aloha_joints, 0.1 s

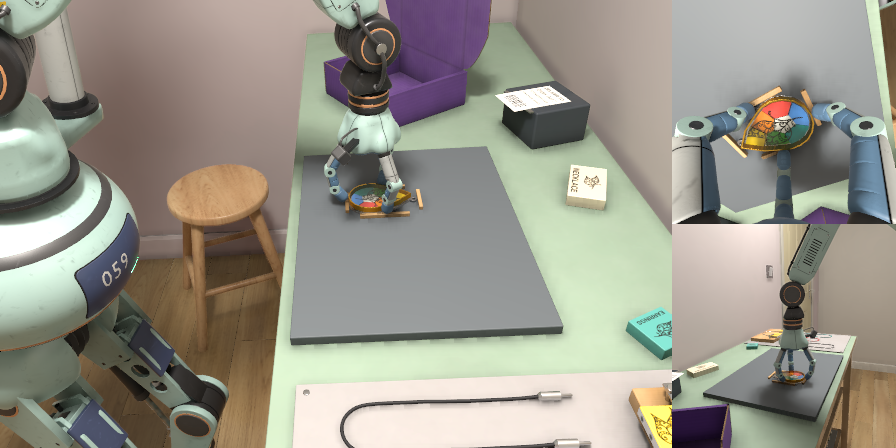R joints -29 38 109 -6 27 -100, 398 234 37, -1 1 -100, -70 71 1, 73, tips 0 -45 146, 38 22 146, -38 22 146. Torso joints 291. Base. Camera 559 -568 570, -22 78 -59, 97 23 -6
[-0.503, 0.670, 1.896, -0.107, 0.476, -1.752, 0.51, 0.000, -0.045, 0.146, 0.038, 0.022, 0.146, -0.038, 0.022, 0.146, 0.291, 0.000, 0.000, 0.000]

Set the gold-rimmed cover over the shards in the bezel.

[-0.503, 0.669, 1.896, -0.107, 0.476, -1.752, 0.54, 0.000, -0.047, 0.146, 0.040, 0.023, 0.147, -0.040, 0.022, 0.146, 0.291, 0.000, 0.000, 0.000]
